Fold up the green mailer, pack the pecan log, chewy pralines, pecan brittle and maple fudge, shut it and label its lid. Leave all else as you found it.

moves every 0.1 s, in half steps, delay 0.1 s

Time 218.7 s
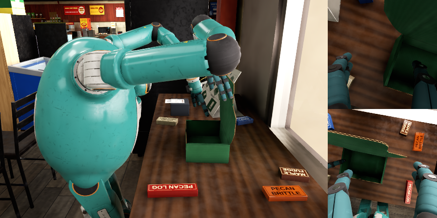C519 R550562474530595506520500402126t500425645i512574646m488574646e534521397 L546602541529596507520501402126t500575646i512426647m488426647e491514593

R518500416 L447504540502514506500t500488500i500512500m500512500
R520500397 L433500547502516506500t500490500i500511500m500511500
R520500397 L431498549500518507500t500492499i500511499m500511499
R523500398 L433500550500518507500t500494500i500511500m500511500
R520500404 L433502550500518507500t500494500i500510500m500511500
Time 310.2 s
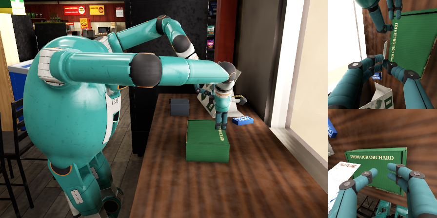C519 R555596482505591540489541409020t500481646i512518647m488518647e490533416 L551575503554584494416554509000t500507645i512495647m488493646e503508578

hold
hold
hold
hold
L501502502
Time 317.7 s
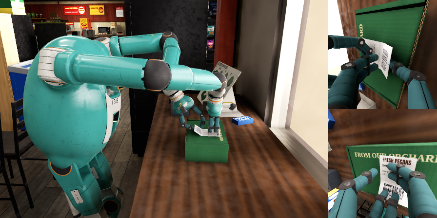C519 R552609505504591541492541409021t500481646i512518647m488520647e496539431 L536609500555583495417555507020t500520646i512483647m488483647e507525569

R501514497 L452486525t500507499
R502512496m500508503 L461472557
Ri500510503 L483462586t500504500i500495500m500494500
Rm500507503 L499466599t500501500i500495500m500495500
Ri500508502m500506502 L510468604
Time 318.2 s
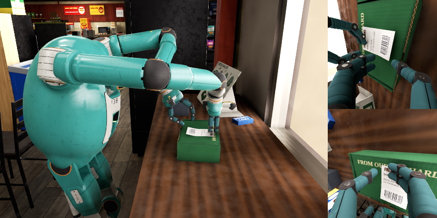C519 R551609505504591541492541409022t500481646i512520647m488520647e496539431 L526603511555583495417555507036t500529645i512476647m488476647e506520580

L513470605
L511478581e461472582
R501512497i500507502m500505502 L508490540
hold
Ri500506502m500504501
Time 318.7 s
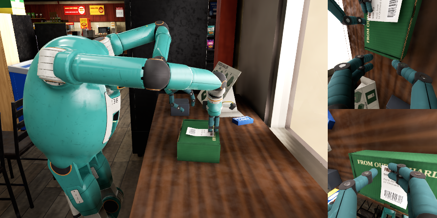C519 R551609505504591540492540409022t500481646i512520647m488520647e496539431 L528596533555584494417555507040t500529645i512472647m488472647e497513603

L502500499
Ri500506501m500504501
hold
L502498499
R501512497i500505501m500504501
Rm500503501
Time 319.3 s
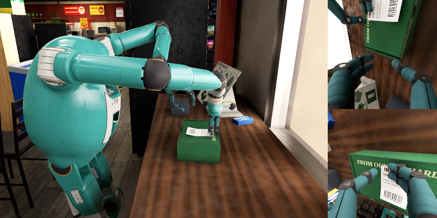C519 R551609505504591540492540409021t500481646i512519647m488519647e496539431 L528596533554584495417555507040t500529645i512472647m488472647e497512602

hold
R502512499
R497510499i500505502
R479506497500504500500
R458502495500508500500
R440500497499510503500
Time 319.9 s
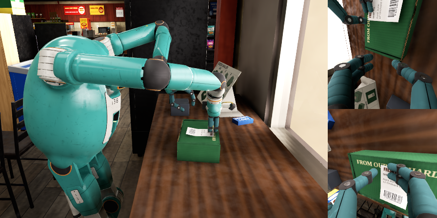C519 R550609504505591540491541409021t500481646i512519647m488519647e495538429 L528596533554584495417555507040t500529645i512472647m488472647e497512602

R432498503499508503500
R425500510i500503501m500502501
R424502513m500499500
R436512512501500502500i500499500m500497499
R455520509m500497499
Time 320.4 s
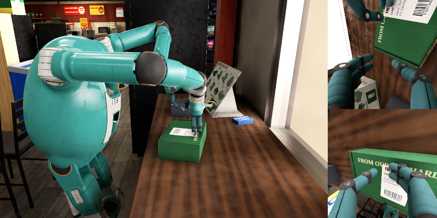C519 R533608505507592539486540409024t500481646i512522648m488521648e492533420 L528596533555584495417555507040t500529645i512472647m488472647e497512602

R476520504m500498499
R489516502i500503501
hold
Ri500506502m500504502
hold
Ri500508503m500505502
Rm500506502
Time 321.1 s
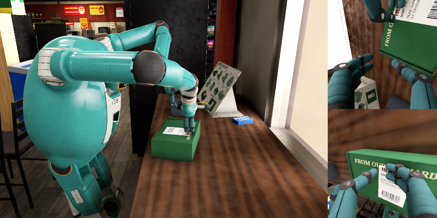C519 R527610506507592540486540410017t500481646i512515645m488515645e491532418 L528596533554584495417555507040t500529645i512472647m488472647e497512602

R495510503i500509503m500507503
R497510502
R512508499i500510503m500508503
R528508495
R545508491m500508503
R548510489i500509503
R548510489m500508502
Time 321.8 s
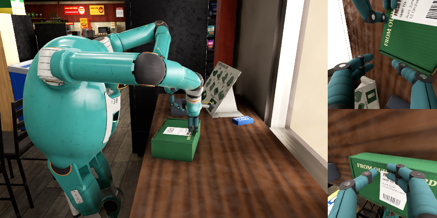C519 R533609506506591540486540410020t500481646i512518646m488517646e492533420 L528596533555584495417555507040t500529645i512472647m488472647e497512602

R547508490i500501501
R547506490i500495499m500511503
R547506490i500493498m500509503
R546500493m500498500
R539504493m500494498
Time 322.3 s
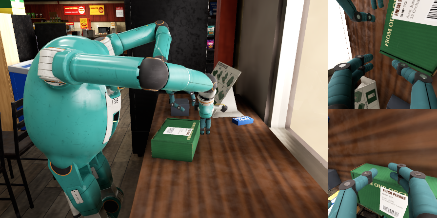C519 R545610503506592540486540410024t500481646i512520647m488524649e494537424 L528596533555584495417555507040t500529645i512472647m488472647e497512602

R524504496
hold
hold
hold
R499470498t500492500i500508500m500508500
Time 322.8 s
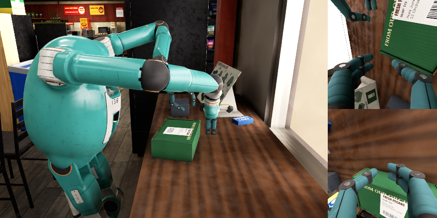C519 R549610503506591540486540410021t500481646i512518647m488519647e495539427 L528596533555584495417555507040t500529645i512472647m488472647e497512602

R497438492t500490500i500510500m500509500
R485426464
R470438434
R462450412m500502500
R460462404
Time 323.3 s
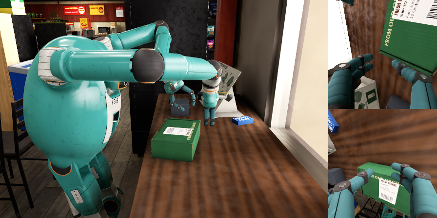C519 R545595493507592540486540410039t500471646i512528647m488527647e491531418 L528596533554584495417555507040t500529645i512472647m488472647e497512602

R457472401
R459478407
R474488440
hold
hold
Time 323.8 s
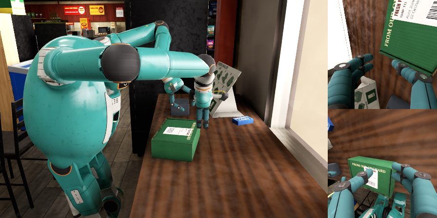C519 R536589472507591540486540410040t500471646i512528647m488528647e478526398 L528596533555584495417555507040t500529645i512472647m488472647e497512602

hold
hold
hold
R472502526500502500500t500506500i500494500m500495500e498488501 L500490522
R446504556500504500500e499482503 L501482545
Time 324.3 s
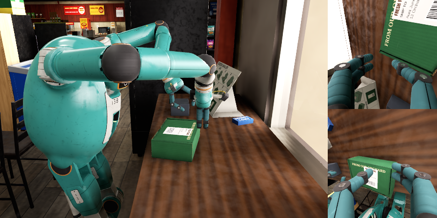C519 R536589472506592540486540410040t500471646i512528647m488528647e478526398 L528596533554584495417555507040t500529645i512472647m488472647e497512602

R433504569500504500500i500494500m500495500 L500476558
R435508568500504500500t500506500i500494500m500495500 L499480552
R437510567500504500500i500495500m500495500 L501488531
R438514569501504502500t500505499i500496499m500497499
R442520568501506502500t500513495i500489496m500490497
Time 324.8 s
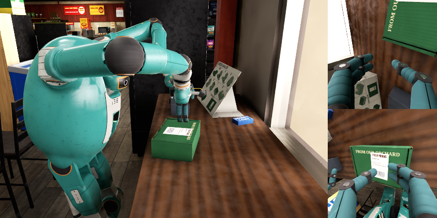C519 R518591490508592539482540410022t500480646i512519647m488520647e479522401 L528591544555584494417555507040t500529645i512472647m488472647e489509614

R443524570500506500500t500501500i500499500m500498500 L500500500
R452534568500506500500t500497501m500500501
R461542565500506500500e535516551
R475550548e529524543
R488554529e520532530
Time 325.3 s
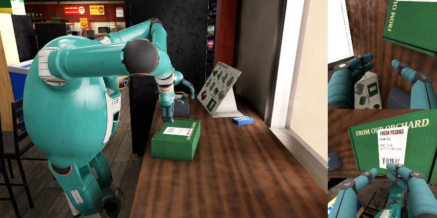C519 R505600507510592539478540411019t500482645i512517647m488517646e487524412 L528591545554584495417555507040t500529645i512472647m488472647e489509614

R496552512i500501500e511534517
R499540503e504526507
R500522500
hold
hold
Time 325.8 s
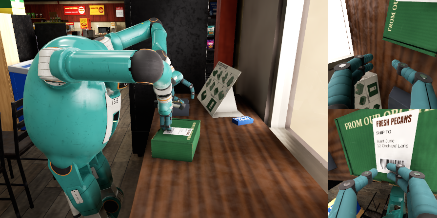C519 R504609510510591539477540411019t500481645i512517646m488517646e490531416 L528591544555584495417555507040t500529645i512472647m488472647e489509614

hold
Rm500501500
Ri500502501
R500504500
R511506498m500502501
R524506493i500503501
R538504489
R543504485i500505502m500504501
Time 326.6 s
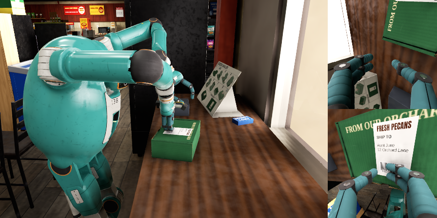C519 R507610510510591539477540411018t500481645i512515646m488516646e490531416 L528591544554584495417555507040t500529645i512472647m488472647e489509614

R543506485
R543506485i500506502
R543506485i500507503m500505502
R543506485i500508503m500506502
R543506485
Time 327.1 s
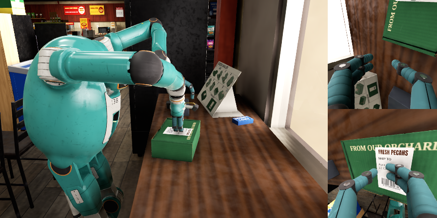C519 R518610507510591539478540411017t500481645i512515646m488516646e490532416 L528591544554584495417555507040t500529645i512472647m488472647e489509614

R543508485i500509503m500506503
R534508489m500507503
R519508492i500510503
Ri500510503
Ri500511503m500508502
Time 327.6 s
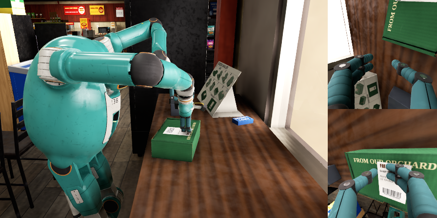C519 R525609505510591539477541411018t500481645i512516646m488516646e490533416 L528591545554584495417555507040t500529645i512472647m488472647e489509614

hold
R504498495t500497500i500515503m500512502
R504474495i500516503m500513502
R499450488t500492500i500521502m500517502
R494432477502500499500t500492500i500511499m500508499
R487436456i500500498m500501499
R481450436i500494498m500496498
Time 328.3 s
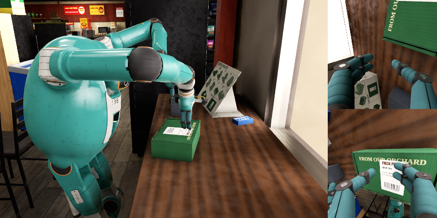C519 R525600502511591539477540411042t500474645i512535648m488532648e489528413 L528591544554584495417555507040t500529645i512472647m488472647e489509614

R479462422i500494499
R479470418m500498500
R476476415i500498500e440478436
R475480413
R481484433
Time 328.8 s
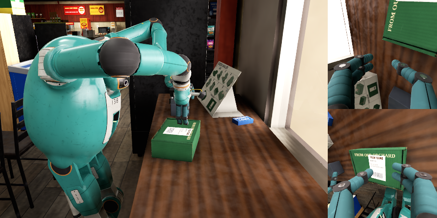C519 R520590482511591539478541411041t500471645i512529647m488529647e475521396 L528591544554584495417555507040t500529645i512472647m488472647e489509614

R490494468
hold
hold
hold
hold
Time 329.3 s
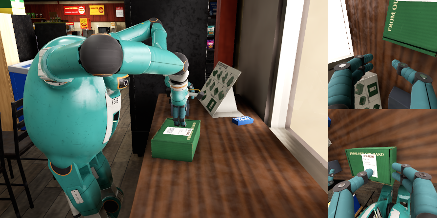C519 R517588473511591539478541411040t500471645i512528647m488528647e468520390 L528591545554584495417555507040t500529645i512472647m488472647e489509614

hold
hold
hold
hold
hold
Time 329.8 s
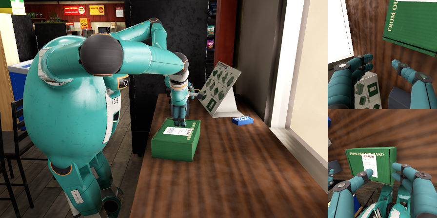C519 R517588473511591539478541411040t500471645i512528647m488528647e468520390 L528591544554584495417555507040t500529645i512472647m488472647e489509614

hold
hold
hold
hold
hold
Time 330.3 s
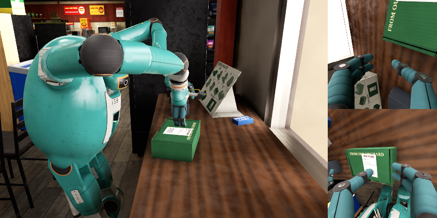C519 R517588473511591539478541411040t500471645i512528647m488528647e468520390 L528591544554584495417555507040t500529645i512472647m488472647e489509614

done
